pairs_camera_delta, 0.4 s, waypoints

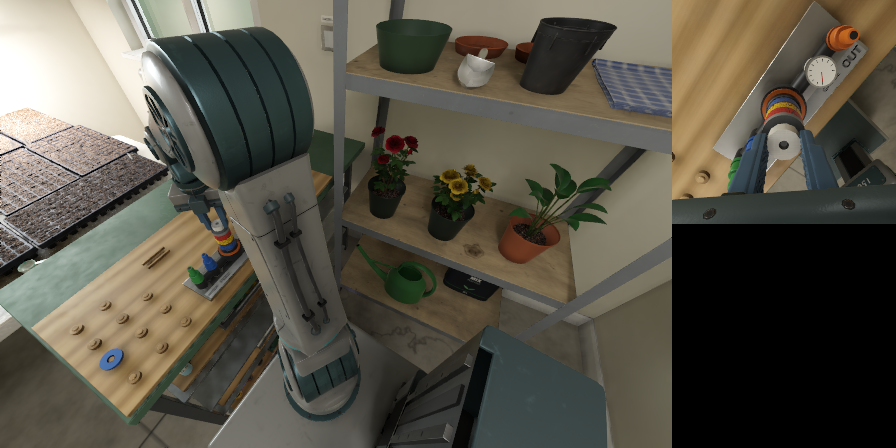R -296 -2 626, 0 67 75, 97 -18 16, 28. Base. Camera 1459, 0 -67 -75

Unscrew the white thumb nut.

position x=+0 y=+1 z=+1 rotation rx=+0.0 ry=+0.1 rz=-0.6 grip=+15 | base forward=+0 left=+0 turn_left=+0.0
